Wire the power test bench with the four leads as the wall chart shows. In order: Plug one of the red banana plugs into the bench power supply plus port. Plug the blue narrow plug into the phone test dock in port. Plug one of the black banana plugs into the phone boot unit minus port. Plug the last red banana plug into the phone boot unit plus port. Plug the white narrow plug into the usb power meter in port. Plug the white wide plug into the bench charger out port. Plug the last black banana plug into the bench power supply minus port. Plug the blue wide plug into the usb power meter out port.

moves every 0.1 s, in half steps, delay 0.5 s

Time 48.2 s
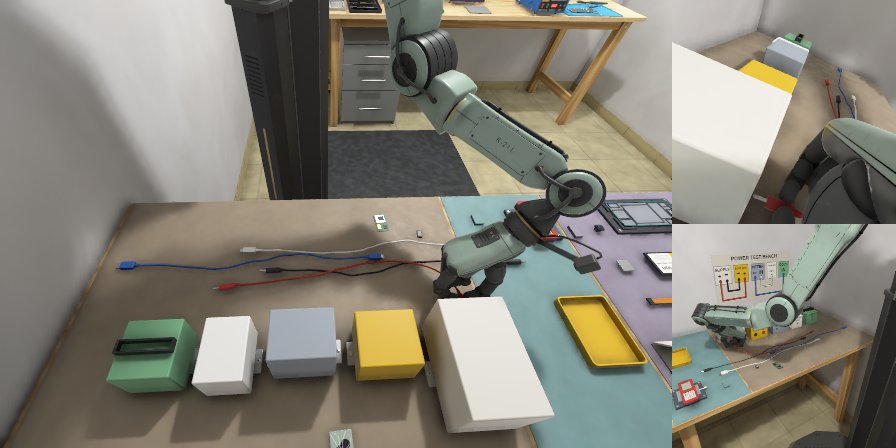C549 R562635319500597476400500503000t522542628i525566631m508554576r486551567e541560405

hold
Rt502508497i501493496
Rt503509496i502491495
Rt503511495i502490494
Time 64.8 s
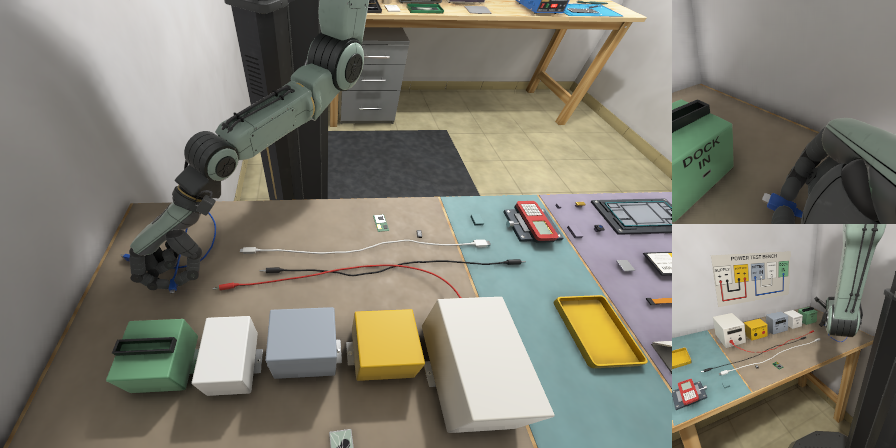C549 R425635323511590457403500475000t523543628i524570631m508554577r486552568e500570429

R508496473510512502500t501513494i502487493
R502498485506506500500t502515493i503486492
R500498492t502513494i503487493
Rt501508496i502491495r500500499
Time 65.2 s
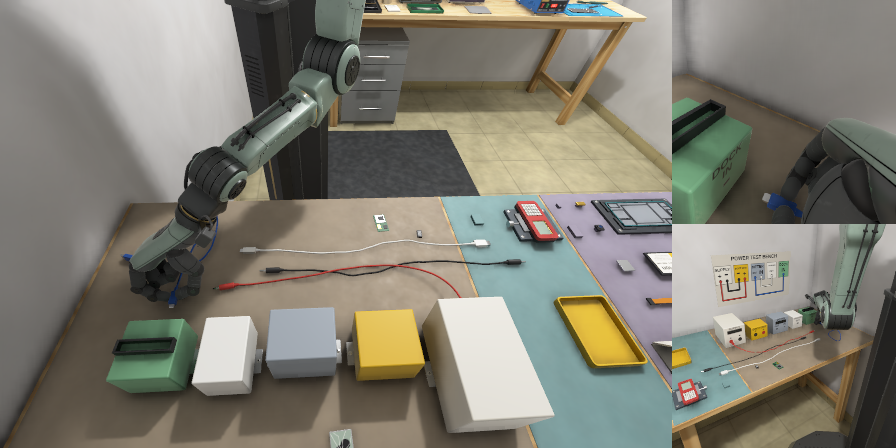C549 R428635316504595468401500490000t523543628i524570631m508554576r486551567e498568419

Rt501506497i501493496
Ri500493496
hold
hold
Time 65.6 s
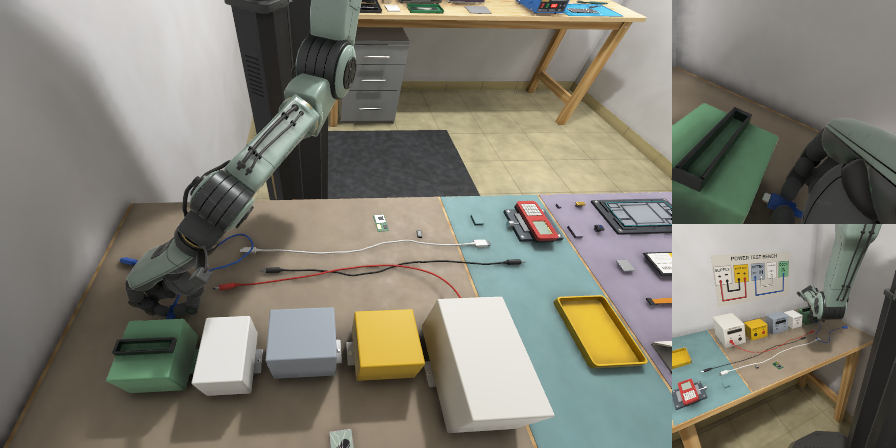C549 R429634310499597477400499501000t523543629i524570631m508554576r486552568e496565408

hold
R500502500
R500502497
R502502496
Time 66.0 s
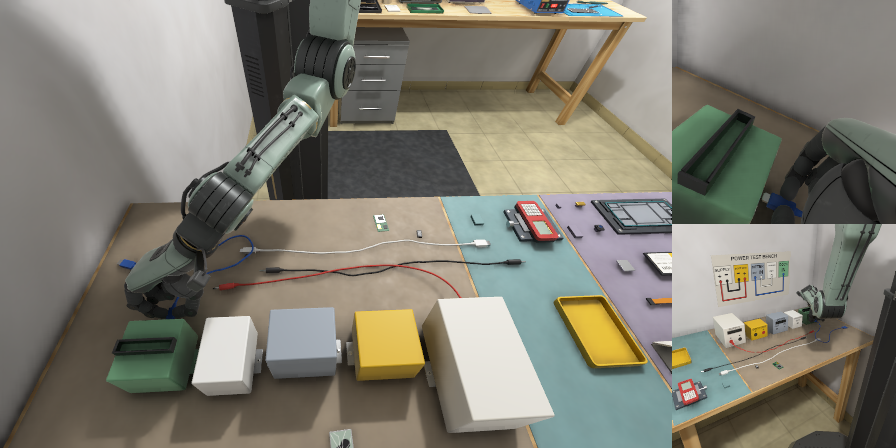C549 R430634309499597477400499501000t523543629i525570631m508554576r486552567e496564407

R500500497
R500498497
R500498497
R499500496t501508496i502492496
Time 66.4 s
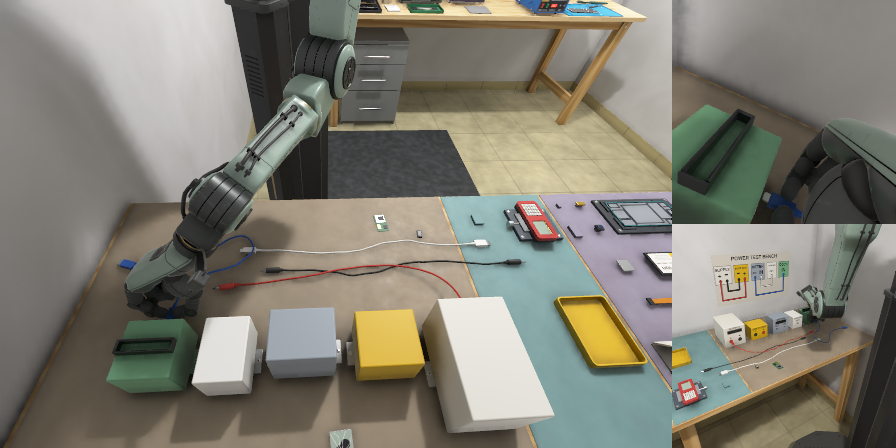C549 R430635309499597477400500501000t523543629i524570631m508554576r486552567e495564407

Rt501509496i502490495
R500500497500502500500t502511495i502489494
Rt502512494i502488493
Rt503513493i503486492
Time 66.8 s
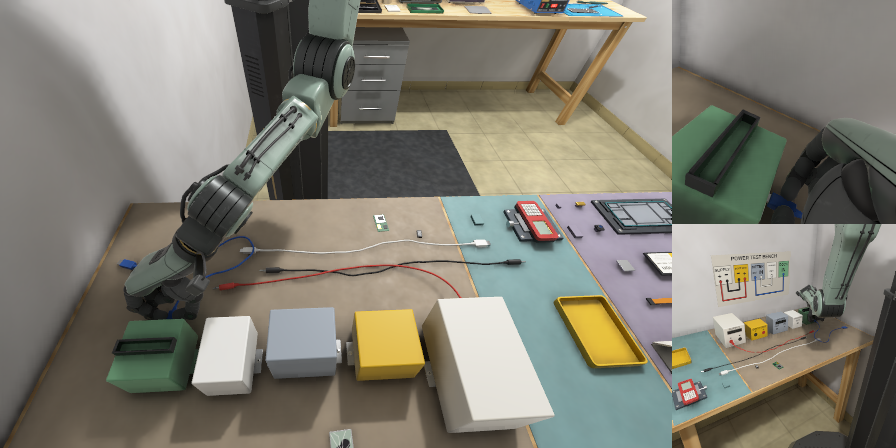C549 R430635308499597477400500501000t523543629i524570631m508554576r486552567e495564406

Rt503514493
Rt503516491i503483490r500500501
Rt504518490i503481488
Rt504519490
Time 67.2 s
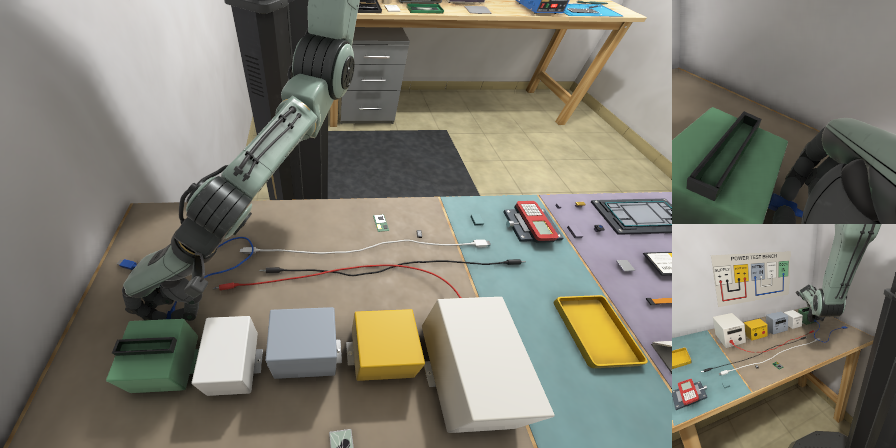C549 R429635307499597477400500501000t522543628i524570631m508554576r486552567e495563405

Ri503480488
hold
R500500497
R502500496500502500500
